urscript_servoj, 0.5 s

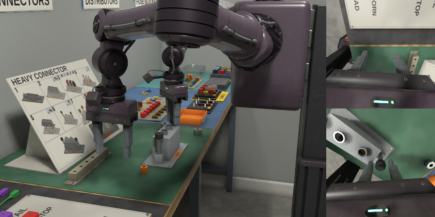R joints 113 27 -112 129 -69 9 147, 335 -74 96, 0 0 -100, 67 -74 0, 37. L joints 138 72 -137 126 -82 11 -137, 372 322 131, 0 0 -100, 100 -9 0, 63. Torso joints 738. Base. Camera 11 1108 464, 28 -92 -26, -96 -29 0
servoj([1.9638, 0.4703, -1.9514, 2.2439, -1.2054, 0.1504, 2.5675]) # right
rq_move(169) # right
servoj([2.4161, 1.2570, -2.3833, 2.1959, -1.4392, 0.1927, -2.3849]) # left
rq_move(109) # left
set_torso([0.738])
set_base([0.000, 0.000, 0.0000])

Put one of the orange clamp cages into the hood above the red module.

servoj([2.0418, 0.5430, -1.9197, 2.2645, -1.2452, 0.2451, 2.3347]) # right
servoj([2.3568, 1.1691, -2.3368, 2.2521, -1.3709, 0.1976, -2.2450]) # left
rq_move(162) # left
set_base([0.000, 0.000, 0.0001])
